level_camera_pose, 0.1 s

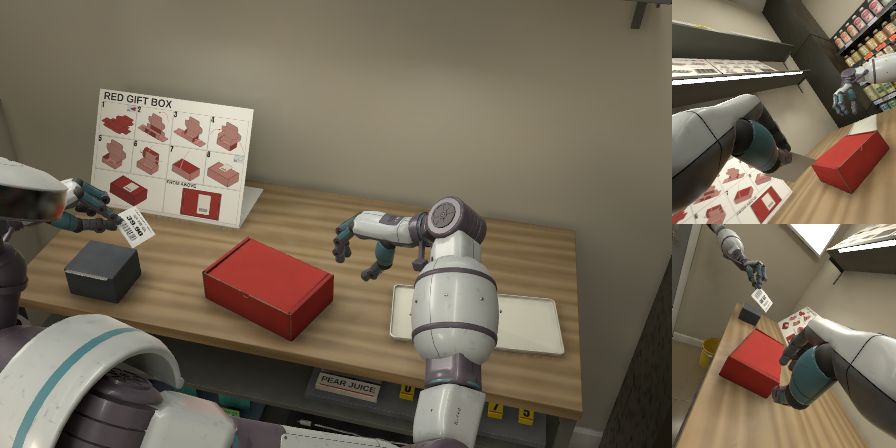R 56 887 1090, -32 93 20, -77 -38 52, 40, tips 21 28 153, 30 88 154, 6 88 154. L -441 838 1158, 72 62 30, -57 78 -25, 0, tips 22 -48 153, 26 -64 155, 9 -55 82. Base. Camera 1057, 1 59 81, 100 -2 0
R514722522468593520423462552040t500500500i500500500m500500500 L390710539572562530443578475000t500500500i500500500m500500500 B500500500

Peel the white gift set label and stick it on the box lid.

L402709540573562528443579477000t502491497i501508497m500500498
